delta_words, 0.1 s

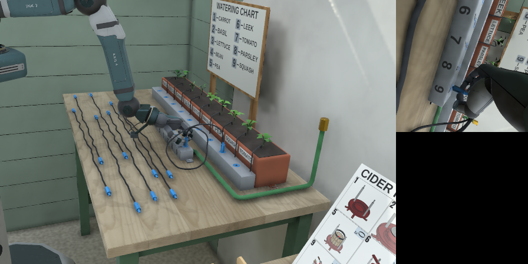R 1 549 1201, 69 47 -54, 62 0 79, 3, tips 17 33 107, 19 59 108, 6 43 74. Base. Camera 1427, 2 39 92, 100 -6 0

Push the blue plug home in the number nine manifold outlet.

R right 0 tipaway 0 close 1t500500499i500498499m500500500 B500500500
